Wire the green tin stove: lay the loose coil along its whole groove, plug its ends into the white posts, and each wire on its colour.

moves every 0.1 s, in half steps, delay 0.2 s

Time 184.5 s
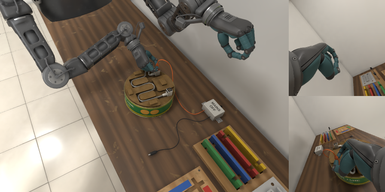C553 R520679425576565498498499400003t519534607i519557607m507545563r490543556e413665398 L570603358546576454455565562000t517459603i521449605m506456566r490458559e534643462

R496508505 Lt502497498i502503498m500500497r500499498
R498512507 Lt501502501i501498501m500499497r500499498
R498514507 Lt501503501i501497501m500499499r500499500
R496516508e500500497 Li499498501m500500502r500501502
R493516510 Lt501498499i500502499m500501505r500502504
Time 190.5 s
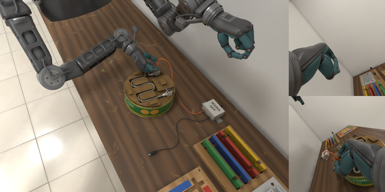C553 R521678425590544498498499400003t517534607i519557607m507546562r490543556e409665396 L570603358546576454455564562000t517459604i519449606m507456563r490457556e534643462

R500508500 Lm500500502r500500501
R500508500 Lm500501504r500502503
R500508500 Lt501494497i501506497m500501505r500502505
Lt503486492i503513491r500501503
Rt500507497i502493496 Lt504482488i504517487m500500501r500499500
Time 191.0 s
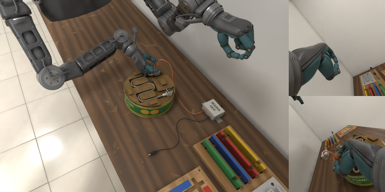C553 R521679425590543498498499400003t518534606i519557607m507546562r490543556e409665396 L570603358546576454455565562000t517462605i520447607m507456564r490458557e534643462

R498502501t500508496i502491495 Lt503486492i503513491m500500497r500499497
Rt500510495i502490494 Lt502491495i503509495
Rt500511495i501489493 Lt501495497i501504497r500499498
Rt501512495i502488493 Lt501500500i501500500m500499497r500499498
Rt501512494i502487492 Lt500503501i500497501m500499498
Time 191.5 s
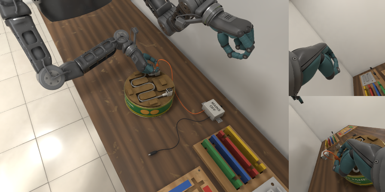C553 R521680425590544498498499400002t518534606i519557607m507546562r490543556e408666396 L570603358546576454455565562000t517459604i519449606m507456564r490457556e534643462

Ri503487492 Lm500500501r500501501
R498502501501500504500 Lm500501504r500502503
R500500500500500510500t501510496i501488493 Lt501494497i501506497m500501505r500502504
R498500501501500519500t501512495i503487492e513494498 Lt502486492i503513491
R498500501501500524500t501511495i502488492 Lt503481488i504517487m500499500r500499500
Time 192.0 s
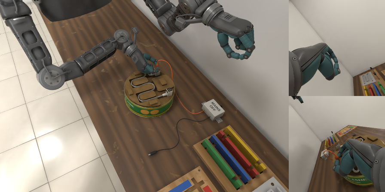C553 R521680425589545498498499400002t517535605i519557607m507546562r490543556e408666396 L570603358546576454455565562000t517462605i520447607m507456564r490458557e534643462

R499500498500500527500t501506497i501492494 Lt503486491i503513490m500500497r500499497
R498502501499500526500i501491494 Lt502491494i503509494m500500497
R497500500500500517500t500504499i499494496 Lt501496497i501504497m500500497r500499498
R498500501500500510500i500493496 Lt501501500i501500500m500500497r500499498
R497502502t500506498i502491495 Lt500503501i500498501m500499498
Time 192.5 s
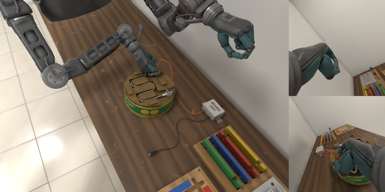C553 R521680425578562498498499400002t518534606i519557608m507546562r490543556e413664397 L570603358546576454455565562000t517459604i519449606m507456564r490457556e534643462

Rt500508496i502490494 Li500498501m500500502r500501501
Rt501510495i502489493 Lt501500500i500500499m500500504r500501504
Rt501511495i502488492 Lt502491495i502509494m500501505r500501504
Rt501514493i503486490 Lt503483489i504515489m500500502
R497504502t502518490i503482487 Lt503483489i504514490m500500499r500500499
